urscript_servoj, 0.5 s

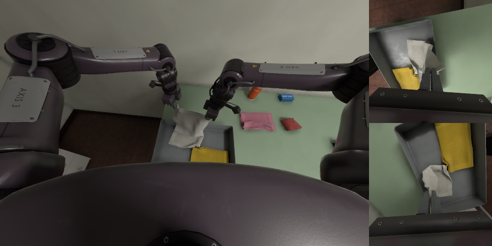R joints 93 39 -109 107 -66 -3 89, 448 -125 286, 4 10 -99, -93 37 0, 3. L joints 94 18 -112 81 -66 11 43, 518 52 287, -4 -10 -99, 93 -37 0, 2. Torso joints 931. Base. Head 0 62. Camera 122 0 843, 46 0 -89, 0 -100 0
servoj([1.6204, 0.6766, -1.9101, 1.8673, -1.1592, -0.0526, 1.5458]) # right
rq_move(248) # right
servoj([1.6419, 0.3170, -1.9523, 1.4157, -1.1462, 0.1976, 0.7447]) # left
rq_move(250) # left
set_torso([0.931])
set_base([0.000, 0.000, 0.0000])
set_head([0.0008, 1.0822])

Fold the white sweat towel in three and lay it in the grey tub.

servoj([1.5867, 0.6761, -1.9177, 1.9531, -1.1457, -0.1229, 1.6198]) # right
rq_move(255) # right
servoj([1.6167, 0.3983, -1.9533, 1.5556, -1.1254, 0.1202, 0.7898]) # left
rq_move(255) # left
set_torso([0.932])
set_base([0.000, 0.000, -0.0001])
